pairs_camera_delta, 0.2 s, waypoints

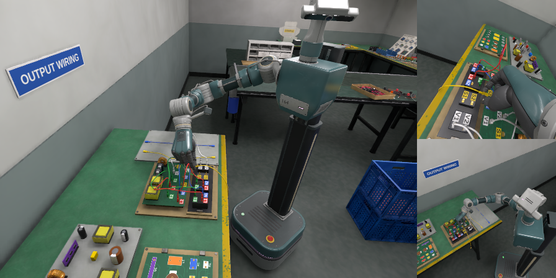R -54 98 826, 26 86 44, -16 49 -86, 0, tips 14 36 124, 16 56 125, 7 45 63, -10 43 56, -22 41 51. Base. Camera 1425, 5 -84 -54

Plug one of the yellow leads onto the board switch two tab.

position x=-8 y=+10 z=+0 rotation rx=-0.1 ry=+0.3 rz=-0.5 grip=+1 thumb thumb_x=+2 thumb_y=+6 thumb_z=-1 index index_x=+1 index_y=-6 index_z=-2 middle middle_x=+0 middle_y=+0 middle_z=+0 ring ring_x=+0 ring_y=+0 ring_z=+1 little little_x=+1 little_y=+0 little_z=+1 | base forward=+0 left=+0 turn_left=+0.0
